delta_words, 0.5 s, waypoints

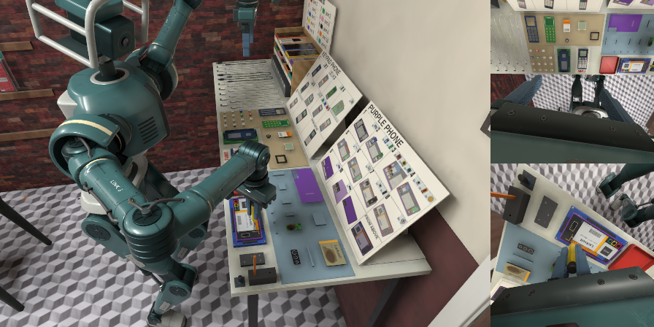R 11 677 578, 0 100 0, -77 0 64, 13. L 3 375 1029, 0 100 0, -11 0 -99, 110. Base. Camera 776, -1 65 76, 100 2 0

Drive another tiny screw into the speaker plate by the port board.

R right 1 ccw 66 close 13 L right 0 tipaway 0 B499500500
